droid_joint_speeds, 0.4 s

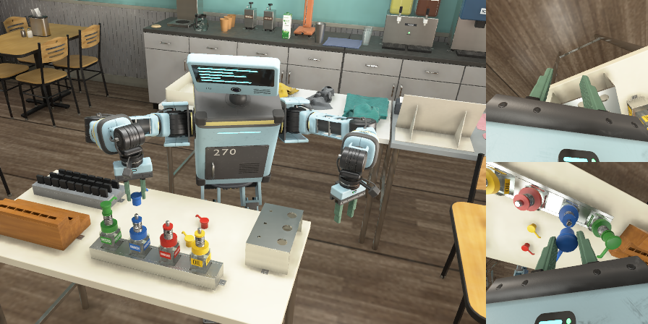R joints 136 55 -91 87 102 -107 24, 517 -372 273, 0 0 -100, 17 -99 0, 34. L joints 129 37 -95 70 -81 97 -120, 605 290 212, 0 0 -100, 45 -89 0, 48. Torso joints 427. Base. Camera 1702 -206 1049, -86 13 -49, 13 99 3

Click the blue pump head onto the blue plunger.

[-0.08, -0.04, -0.08, -0.08, -0.05, 0.15, -0.32, 0.76, -0.01, 0.00, 0.00, 0.00, 0.00, -0.01, 0.00, 0.56, 0.002, 0.000, 0.000, 0.000]
